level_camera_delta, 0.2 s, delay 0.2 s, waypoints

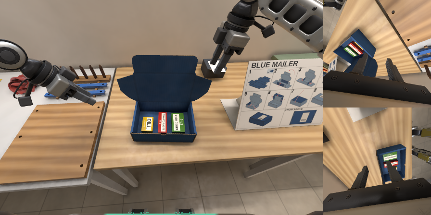R 191 270 400, -15 99 -3, -2 -4 -100, 50. L -257 339 311, 42 89 19, -64 14 76, 50. Base. Head 0 52. Camera 541, 0 79 62, 100 0 0

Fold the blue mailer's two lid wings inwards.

R501501501501500500500 L513493537509531491500 B500500500 E502497
